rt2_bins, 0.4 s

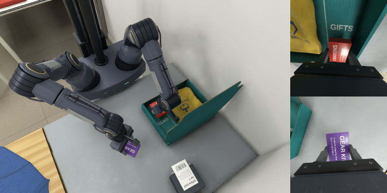R 535 -121 121, 18 11 -98, 53 -85 0, 64. L 425 132 60, -34 0 -94, 0 -100 0, 59. Base. Camera 781 -181 985, -43 27 -86, 52 85 0

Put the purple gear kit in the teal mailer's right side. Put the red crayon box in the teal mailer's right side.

0 128 128 128 128 128 128 118 129 128 109 128 128 128 129 128 128 128
